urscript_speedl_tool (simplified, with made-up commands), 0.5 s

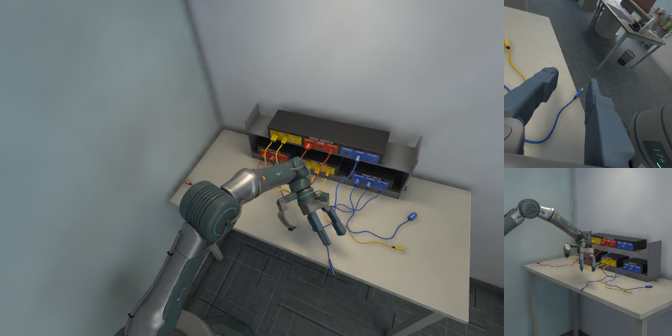R 131 833 361, 35 50 -79, -85 -17 -49, 49. Base. Camera 945, -10 77 63, 99 13 0

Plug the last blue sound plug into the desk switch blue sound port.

speedl(in_tool([-0.080, -0.009, 0.039, -0.46, 0.23, 0.34]), a=5)
rq_move(106)
set_base([0.000, 0.000, 0.000])
